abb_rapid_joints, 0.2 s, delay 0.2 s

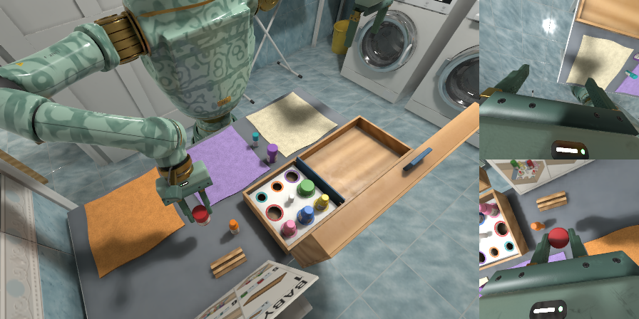R joints 118 57 -122 118 -134 74 -125, 522 -289 924, 41 -5 -91, -14 -99 0, 35. L joints 5 133 1 118 151 -80 45, 386 386 1072, 0 0 -100, 0 -100 0, 110. Torso joints 284. Base. Camera 771 -288 1422, -52 27 -81, 56 83 -8
T_ROB_R: MoveAbsJ [117.9,57.3,-122.0,117.6,-134.2,73.6,-125.1], vmax, fine, tool0;
T_ROB_R: g_MoveTo 35.3;
T_ROB_L: MoveAbsJ [5.3,133.2,0.9,118.3,150.9,-80.2,45.4], vmax, fine, tool0;
T_ROB_L: g_MoveTo 110.0;
Set_torso [283.5];
Set_base [0.0,0.0,0.0];

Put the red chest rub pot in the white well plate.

T_ROB_R: MoveAbsJ [113.9,42.1,-117.3,109.8,-131.8,73.8,-121.7], vmax, fine, tool0;
T_ROB_R: g_MoveTo 25.3;
Set_base [0.0,0.1,0.0];
